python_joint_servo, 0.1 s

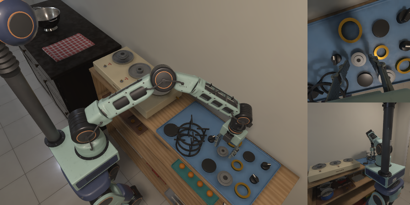R joints 18 60 -38 67 35 64 -56, 525 -384 50, -1 0 -100, 0 -100 0, 71. Torso joints 404. Base. Camera -72 -527 980, 43 49 -76, 75 -66 1
arm.servo_j([0.317, 1.041, -0.656, 1.175, 0.617, 1.125, -0.985])
arm.gripper.move(0.071)
torso.move(0.404)
base.move(0.000, 0.000, 0.000)

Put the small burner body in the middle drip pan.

arm.servo_j([0.304, 1.064, -0.679, 1.183, 0.654, 1.113, -1.004])
